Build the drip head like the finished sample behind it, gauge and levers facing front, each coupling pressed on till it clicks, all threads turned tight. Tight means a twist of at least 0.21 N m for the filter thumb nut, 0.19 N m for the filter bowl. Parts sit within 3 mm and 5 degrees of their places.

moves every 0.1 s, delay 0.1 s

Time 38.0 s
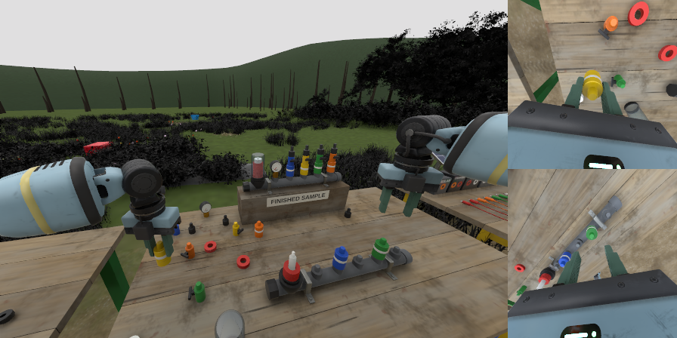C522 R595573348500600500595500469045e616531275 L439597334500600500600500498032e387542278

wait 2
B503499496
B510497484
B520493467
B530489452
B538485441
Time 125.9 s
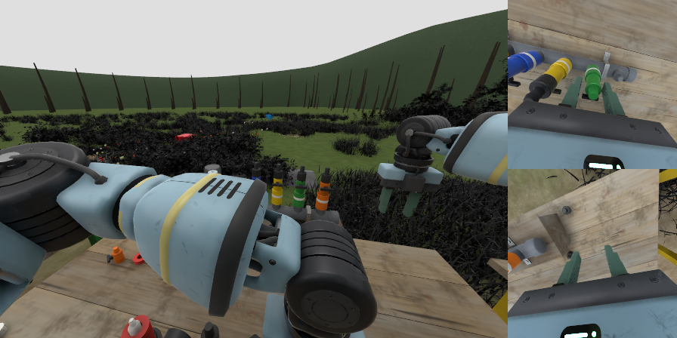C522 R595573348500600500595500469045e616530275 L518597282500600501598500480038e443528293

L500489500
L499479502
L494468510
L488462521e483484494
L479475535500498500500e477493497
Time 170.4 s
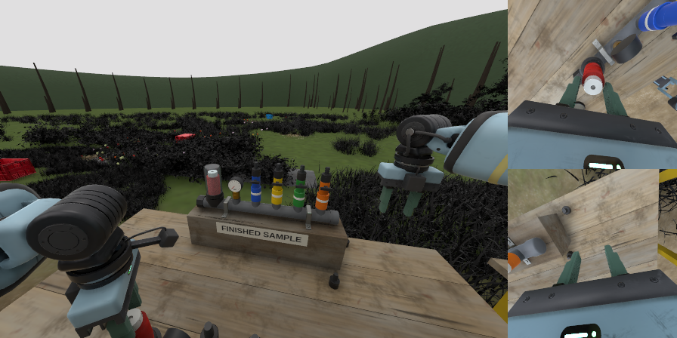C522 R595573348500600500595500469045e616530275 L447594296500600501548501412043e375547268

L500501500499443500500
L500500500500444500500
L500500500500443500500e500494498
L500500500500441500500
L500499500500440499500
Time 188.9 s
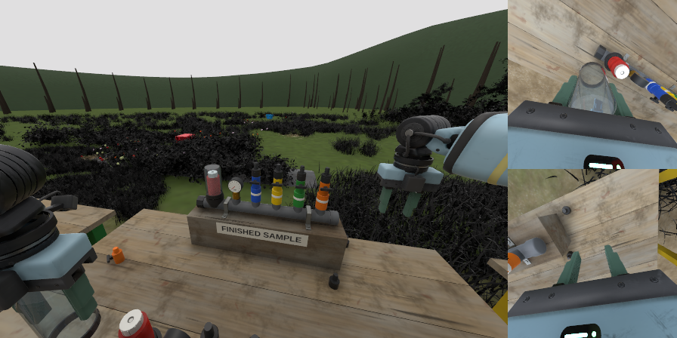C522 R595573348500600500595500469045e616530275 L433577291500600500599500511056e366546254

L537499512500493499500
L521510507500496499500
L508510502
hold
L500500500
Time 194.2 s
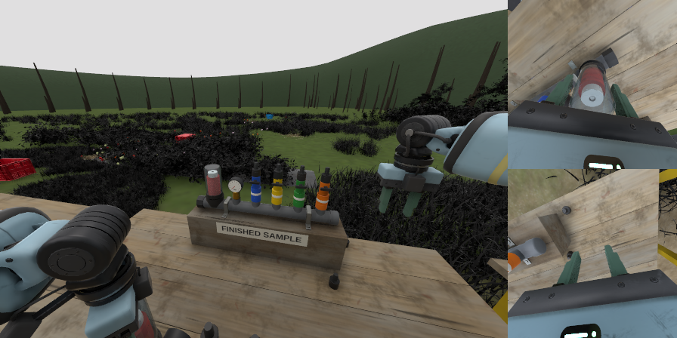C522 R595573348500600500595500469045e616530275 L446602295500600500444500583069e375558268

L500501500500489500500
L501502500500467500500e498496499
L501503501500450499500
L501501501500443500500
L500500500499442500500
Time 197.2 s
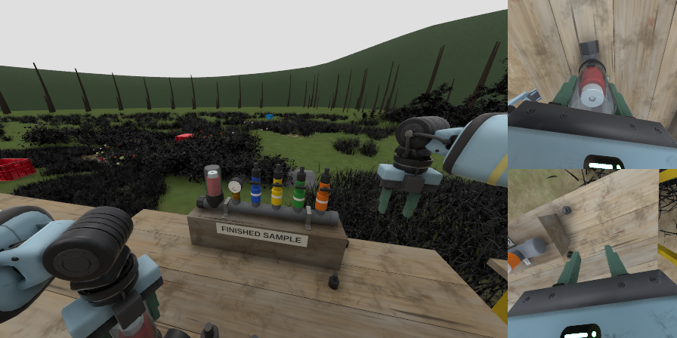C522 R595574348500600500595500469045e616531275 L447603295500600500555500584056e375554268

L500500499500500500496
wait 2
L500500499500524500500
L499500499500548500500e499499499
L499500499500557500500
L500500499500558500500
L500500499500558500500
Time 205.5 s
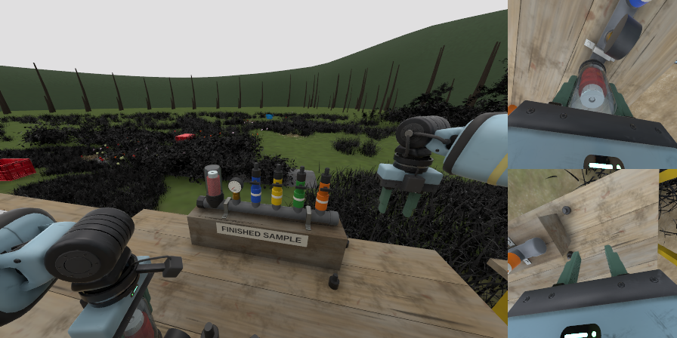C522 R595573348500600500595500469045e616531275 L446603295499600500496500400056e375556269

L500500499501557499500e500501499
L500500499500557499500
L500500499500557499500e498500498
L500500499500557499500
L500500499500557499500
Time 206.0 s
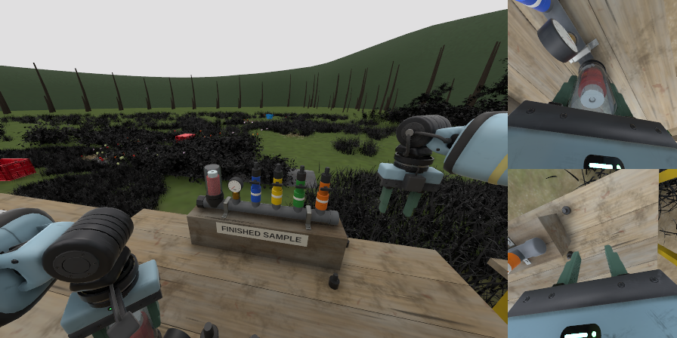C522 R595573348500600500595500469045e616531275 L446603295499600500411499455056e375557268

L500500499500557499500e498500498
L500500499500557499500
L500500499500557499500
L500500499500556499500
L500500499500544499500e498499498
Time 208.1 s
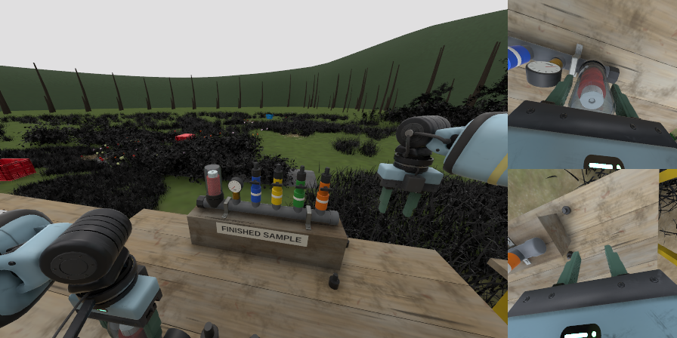C522 R595573348500600500595500469045e616531275 L447603295500600501400500502069e375557268

L500500500500443500500e500497500
L500500500499443500500
L500500500499443500500
L500500500500443500500
L500500500500444500500e500496500
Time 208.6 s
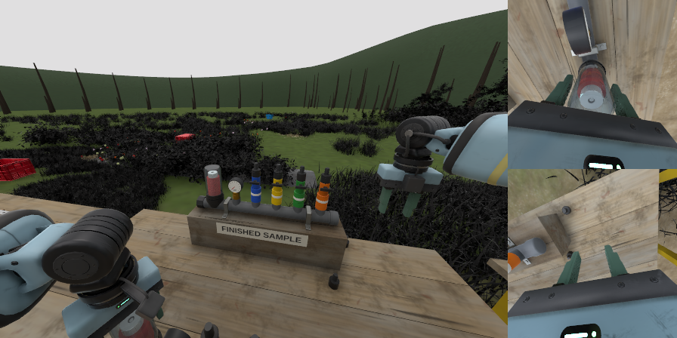C522 R595573348500600500595500469045e616531275 L447604295500600500451500413069e375557268

L500500500500444500500
L500500500500443500500
L500500500499443500500
L500500500499443500500e500496500
L500500500500443500500
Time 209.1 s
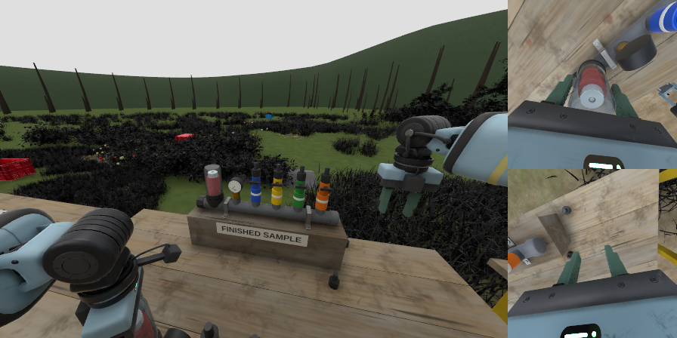C522 R595573348500600500595500469045e616531275 L447603295499600500552500414069e375556268

L500500500500443500500
L500500500500444499500
L500500500500443500500
L500500500500443500500e500497500
L500500500500443500500
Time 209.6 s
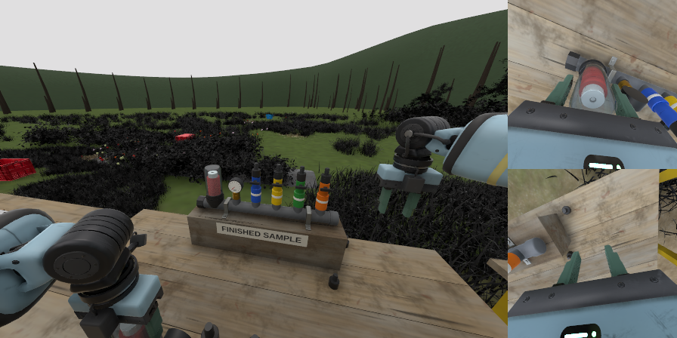C522 R595573348500600500595500469045e616531275 L447604295500600500600500504069e375556268

L500500500500443500500
L500500500500449500500
L500500500500462499500e500498499
L500500500500476499484
L500500500500489500500
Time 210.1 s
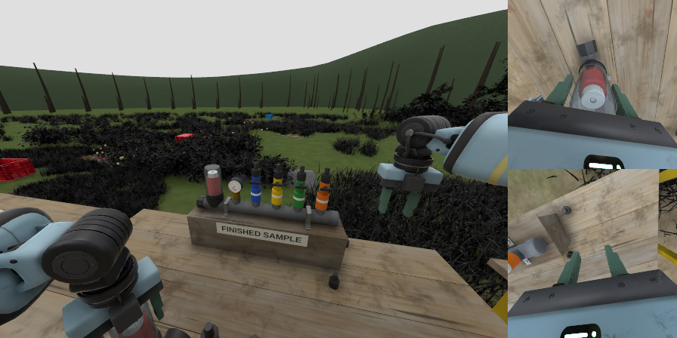C522 R595573348500600500595500469045e616530275 L447603295500600500560500580069e375555268

L500500500
hold
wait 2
L499500499500524500500
L499500499500548500500e501499500
L499500499500557500500
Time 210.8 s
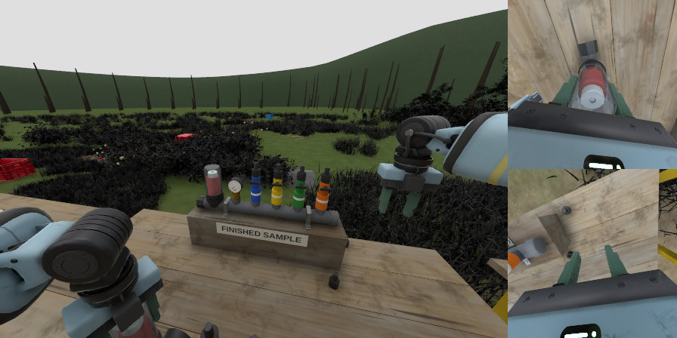C522 R595573348500600500595500469045e616530275 L447603295500600500566500575056e375555268

L499500499500558500500
L499500499500558500500
L499500499500558500500e500500500
L500500499501558500500
L500500500501558500500
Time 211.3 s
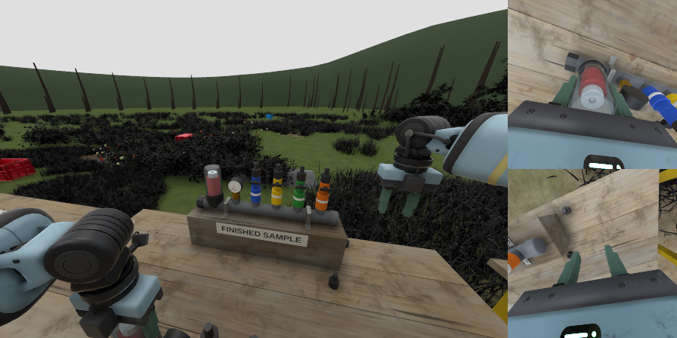C522 R595573348500600500595500469045e616531275 L447603295500600500598500479056e375555268

L500500500501558500500e500501500
L499500499501558500500
L499500499501557500500
L500500499501557500500e499500499
L500500500501557500500
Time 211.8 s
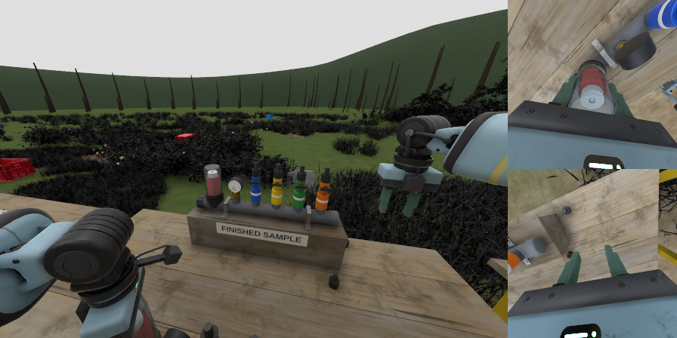C522 R595573348500600500595500469045e616530275 L446603295499600500528500404056e375556268

L500500500500557499500
L500500499500557499500e498500498
L500500499501557499500
L500500499500557499500
L500500499500557499500
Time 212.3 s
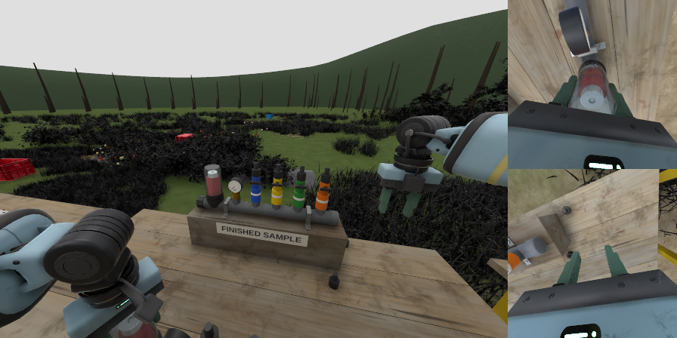C522 R595573348500600500595500469045e616530275 L447604295499600500430500429056e375556268

L500500499500557499500e498499498
L500500499500557499500
L500500499500554499500
L500500499500539499500
L500500499500522499500
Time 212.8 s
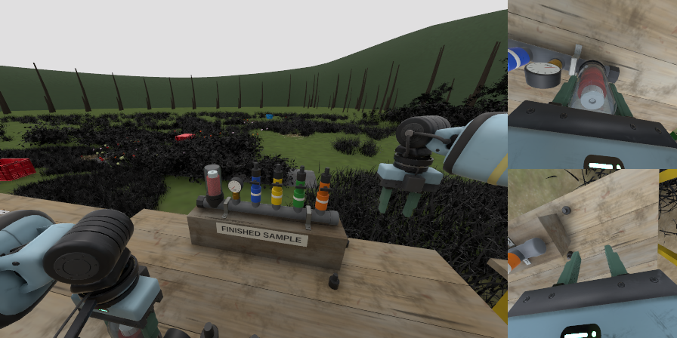C522 R595573348500600500595500469045e616531275 L447604295500600500403500524056e375557268

L500500500500512499505
hold
hold
hold
hold
L500500500500502499512
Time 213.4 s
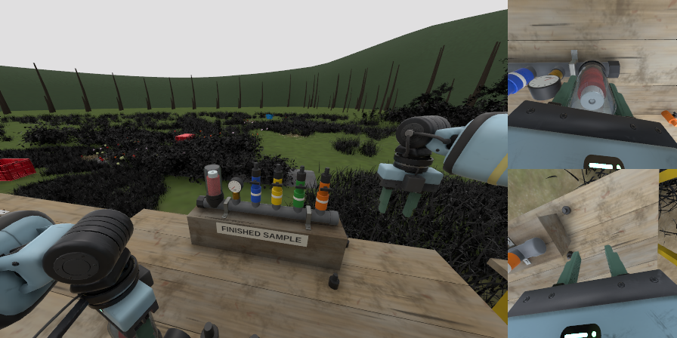C522 R595573348500600500595500469045e616531275 L446604295500600500409500542056e375558268

hold
hold
hold
L500494500500501500500
L500483500
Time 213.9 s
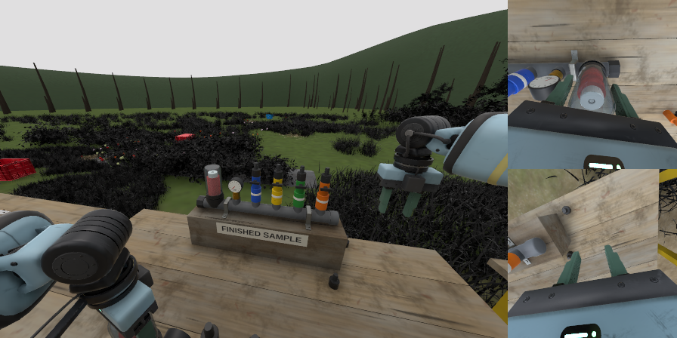C522 R595573348500600500595500469045e616531275 L447604295500600500410500543068e375558268

L500468500e502482502
L500452500500499500500e504474503
L494449506500491500500
L483459517500478500500
L475476525500468500500
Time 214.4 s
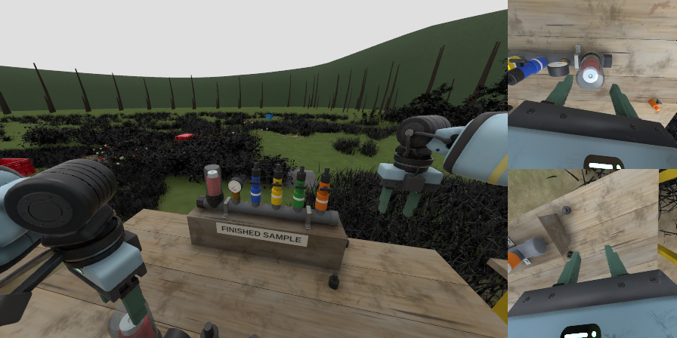C522 R595573348500600500595500469045e616530275 L445583297501600501406500535068e376549269

L472494529500463500500
L471507530499461500481
L470513531500461500500e494503493
L470515531500461500500e495503494
L471515530500462500500e497505497
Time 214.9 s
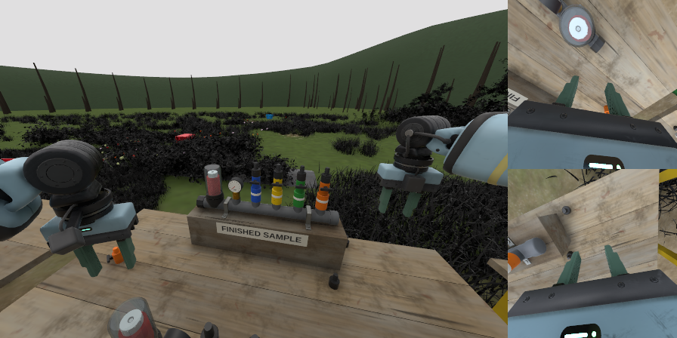C522 R595573348500600500595500469045e616530275 L429582313500600500406500465049e373548265

L471516530500462500500e498505498
L471516531500461501500
L471516531500461500500
L471518530500461500500
L471516531501461500500
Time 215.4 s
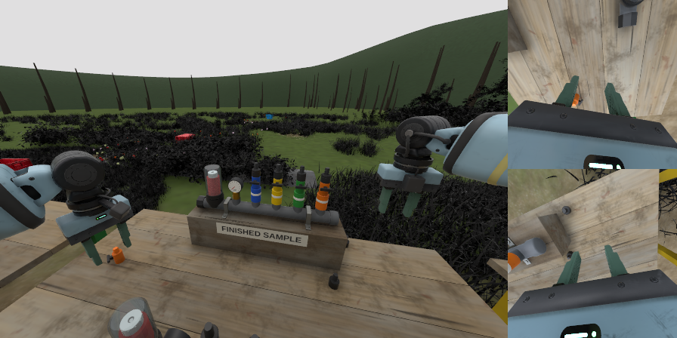C522 R595573348500600500595500469045e616531275 L412591329501600499454500411049e372551265

L471516531501461500500
L471515531500462500500e509502510
L471516531500462500500e512501514
L472517531500462500500e515503516
L473519530500463500500
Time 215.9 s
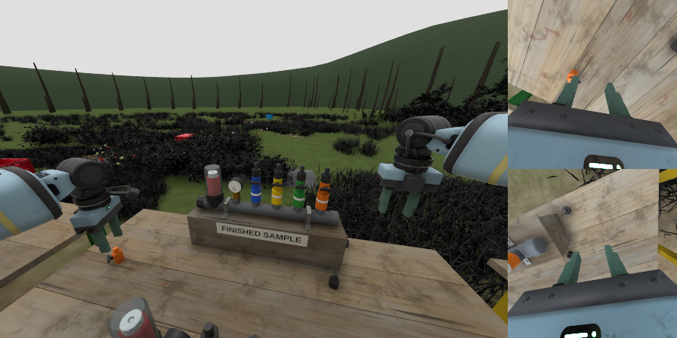C522 R595573348500600500595500469045e616530275 L396600345501600500526500403049e377553270

L477519525500468501500
L484519518501477501500
L491513511501487500500
L496505505
L500501501
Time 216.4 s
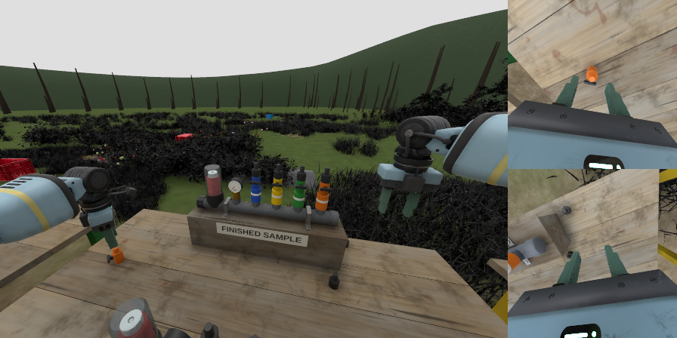C522 R595573348500600500595500469045e616531275 L386609355500600500565500424049e385557278

hold
hold
hold
L499508498500499500500
L498517496500498500500
L498526497
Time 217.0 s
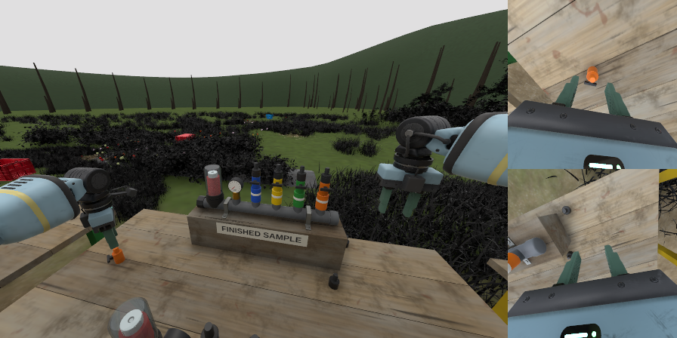C522 R595573348500600500595500469045e616531275 L386610355500600500565500424049e385558278

L500530499
L500528500
L500521500
L500511500
hold
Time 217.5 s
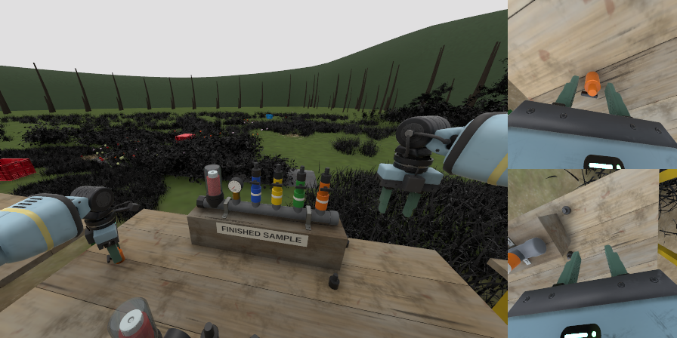C522 R595573348500600500595500469045e616531275 L385624354500600500566500425049e384564277

hold
L500500500500500500460
L500500500500500500460
L500500500500500500460
L500500500500500500470
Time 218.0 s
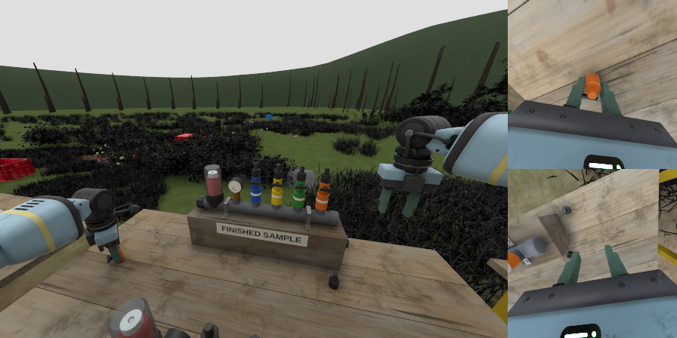C522 R595573348500600500595500469045e616531275 L385625354500600500566500425026e384564277

hold
hold
L502489500
L505477498499499500500e498486500
L519467495500498500500
L535464490500496500500
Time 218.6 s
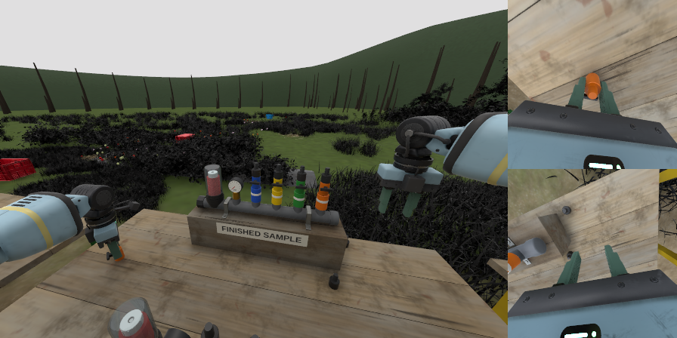C522 R595573348500600500595500469045e616531275 L387620354500600500566500425025e384562277

L547468487499495500500
L554476485499494500500
L559482484499493500500e505492504
L559485484499493500500
L559487482499494500500
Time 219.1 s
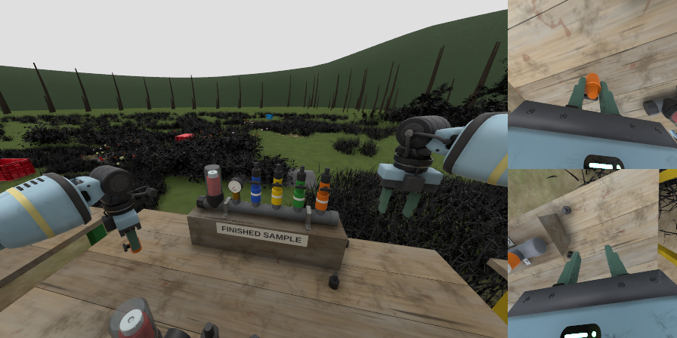C522 R595573348500600500595500469045e616531275 L412605347499600500574501432025e383556276

L560488481500494499500
L558488479500493499500e516494512
L557488478499493500500e520492514
L557488476499493500500e521494514
L556488475500493500500e523495514
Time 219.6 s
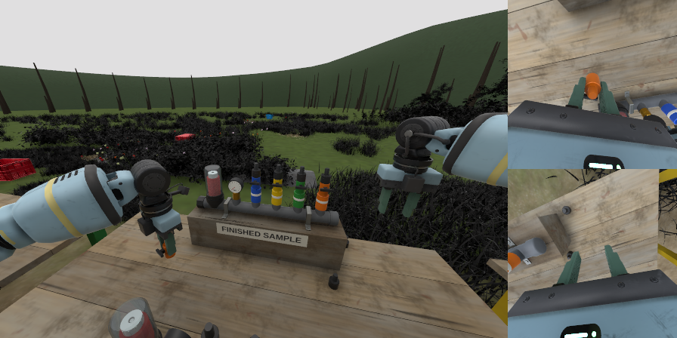C522 R595574348500600500595500469045e616531275 L444598338499600500581501442025e391553283

L555487473500493499500e526492514
L555487472499493499500e529491514
L554488470499493500500e532492514
L553488469500493500500e534492513
L552487467500493500500e535490511
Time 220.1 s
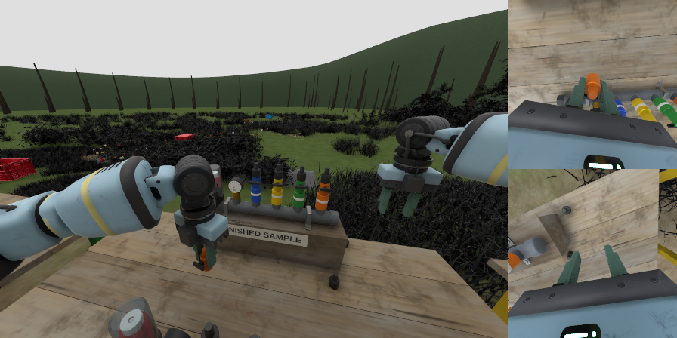C522 R595573348500600500595500469045e616531275 L475591323500600500588500453025e406549291

L550487466500493500500e539490510
L549488465499494500500e541489508
L549488464499494500500e540486505
L548488462500493499500e543487503
L547489461500493499500e544489500
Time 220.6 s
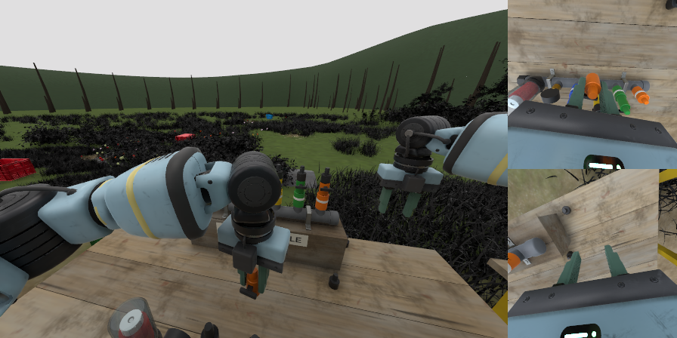C522 R595573348500600500595500469045e616531275 L503584305499600500593501464025e428542295

L546491460500493500500
L546495460500493500500
L543507462500494500500
L538519466500495500500
L524525479500497499500
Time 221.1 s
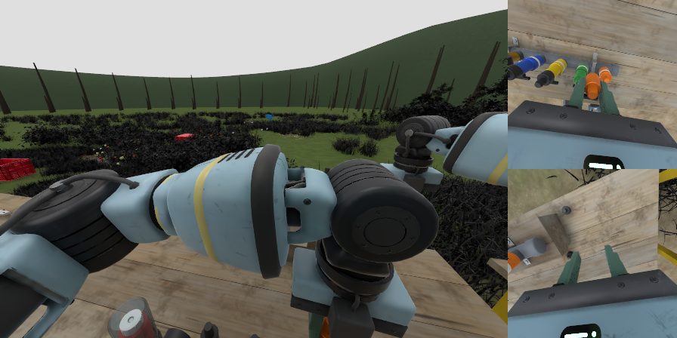C522 R595573348500600500595500469045e616531275 L528582283499600500597501477025e453538294

L511524491499498499500
L502515498
hold
hold
hold
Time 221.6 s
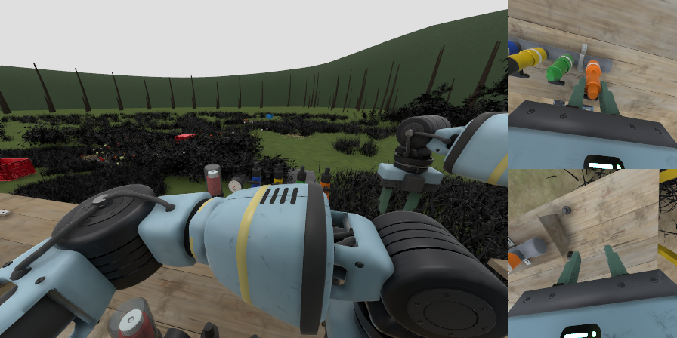C522 R595573348500600500595500469045e616531275 L535591277500600499598500480025e460542293

hold
hold
L501505501501499500500
L502511502
L502513501500499500500
L501513500e499505501
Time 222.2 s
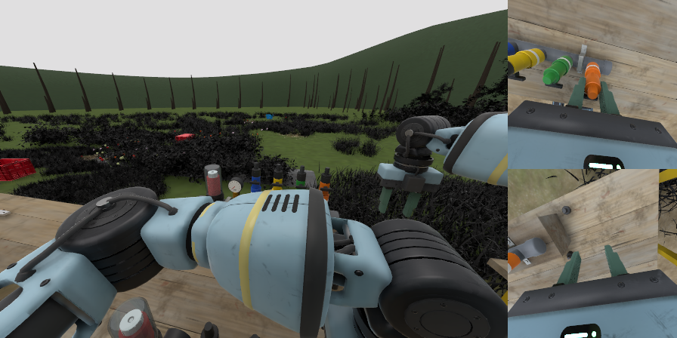C522 R595573348500600500595500469045e616531275 L535594278500600500598500481025e460543293

L500513500e498504501
L500514500e499506501
L500515500e500507501
L500519501
L500519501
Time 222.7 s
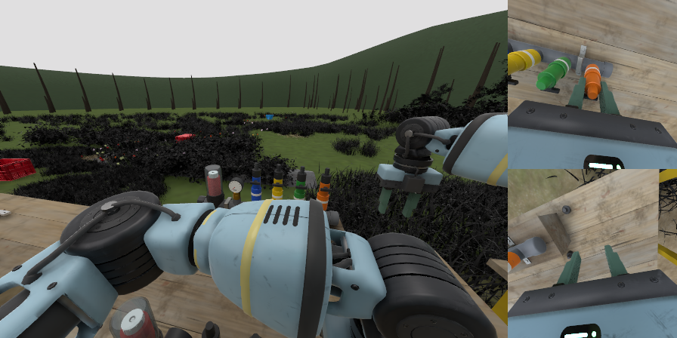C522 R595573348500600500595500469045e617531276 L536597278500600501598500482025e461545294

L500520501
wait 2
L500509501
L500500501
L500498501
hold
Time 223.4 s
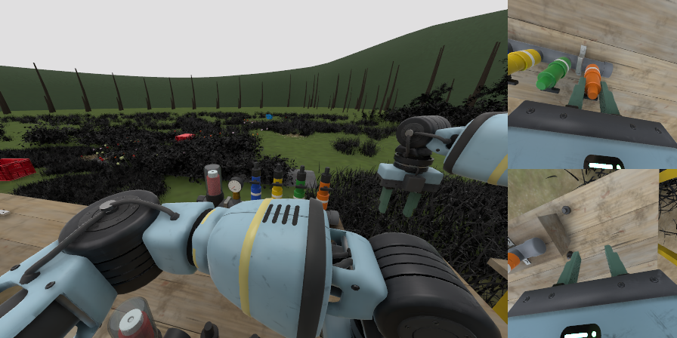C522 R595573348500600500595500469045e616530275 L535597278500600501598500481025e460544294

hold
hold
L500498501499500501513
hold
L500498500
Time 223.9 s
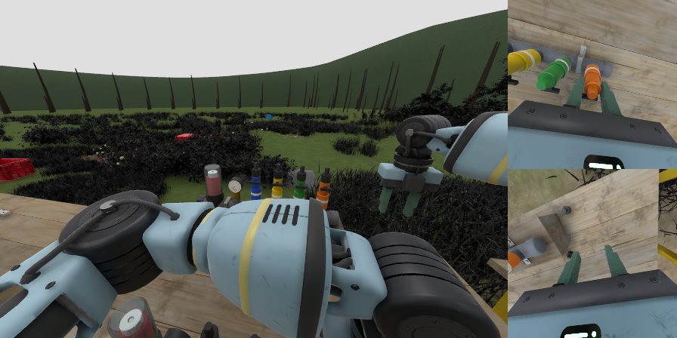C522 R595573348500600500595500469045e616530275 L535597278500600501598500482036e460545294

hold
R499501499500500500504 L500498499
R495506494501502500500 L500488500
R489512488501504500500 L498476500
R481520480502507499500 L486464501
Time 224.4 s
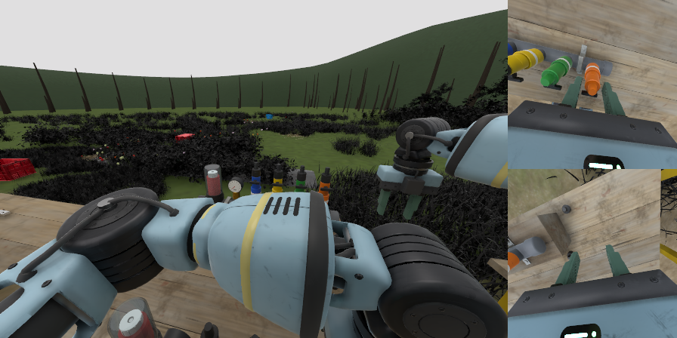C522 R593575346500600501594500467049e617531274 L535593278500600500598500481038e461543293

R473528475503509499500 L471457502e472478502
R466533474504511499500 L455461503e459479503
R463535478504512498500 L445470503e448488504
R460535486504512498500 L439480504e440488500
R457535495504512498500 L437486504e436483493
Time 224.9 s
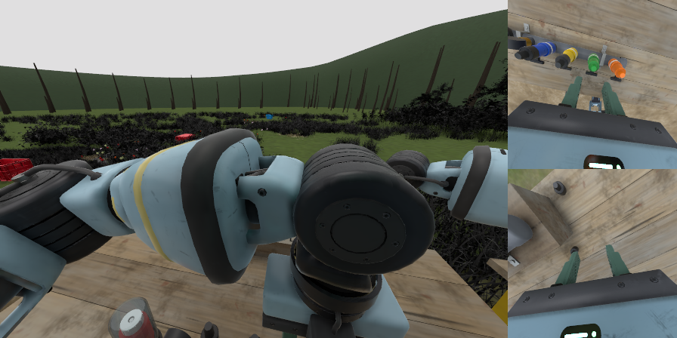C522 R577592335505600507586500449049e623535270 L514574279500600500598500481038e443534295

R458535502503511498500 L435488504e434492490
R462532507503509499500 L435489504e435501487
R473527507502507499500 L435491504e434496478
R485520504 L436493504e434496471
R494511501501501500500 L437497504e438506469
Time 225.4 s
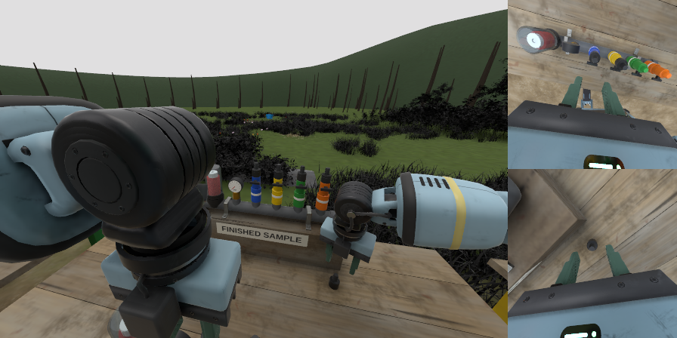C522 R558608336509599510576500436049e612538281 L479568281500600501598500482038e408530287

L441503504e445516470
L458511502e461517477
L476517501
L490512501
L498504501500500500500
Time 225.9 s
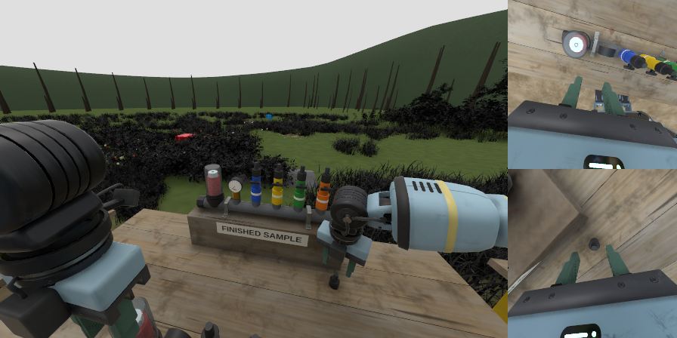C522 R558610336509599511576500435049e611539282 L457572282500600500598500482038e383536273

hold
L500500500
R500501500
R501508499499501500500
R502516498
R501525499
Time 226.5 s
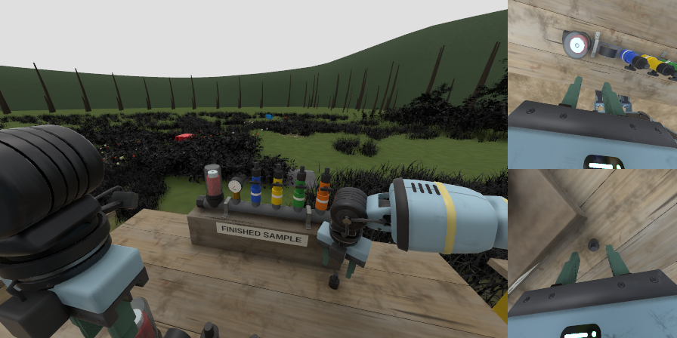C522 R558612336509599510576500435049e611540283 L456572282500600500598500482038e383537273

R500529499
R500527499e498509503
R500519500
R500510500
R500504500
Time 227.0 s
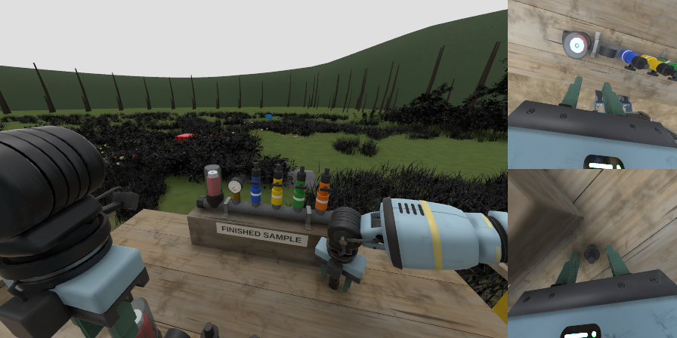C522 R558625335509599510576499435049e610545284 L456572282500600500598500482038e383537273

hold
hold
R500500500500500500460
R500500500500500500460
R500500500500500500460
R500500500500500500468
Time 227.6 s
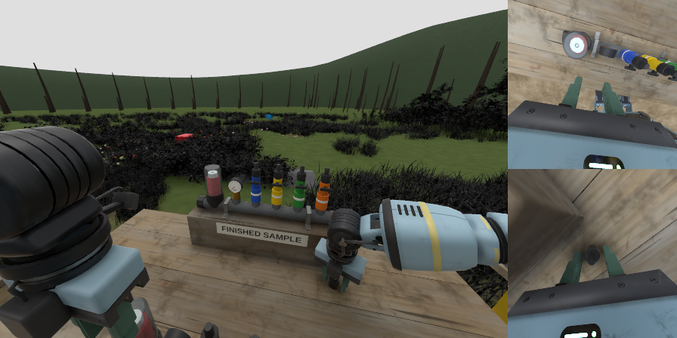C522 R558625336509599510576500435032e610546284 L456572282500600500598500482038e382537273

hold
hold
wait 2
R499490498
R496478495
R488468486500499500500
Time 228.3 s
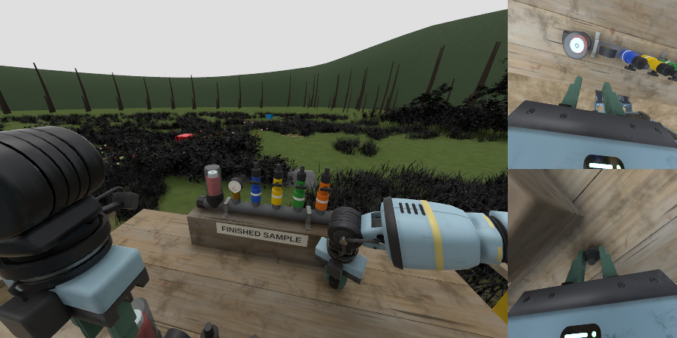C522 R558622335509599510576500435026e610545284 L456572282500600500598500482038e382537273

R480463475500498500500
R475461468500498500500
R472463464499498500500e496476496
R470466461499498501500e491476498
R469468460499498500500e489476499
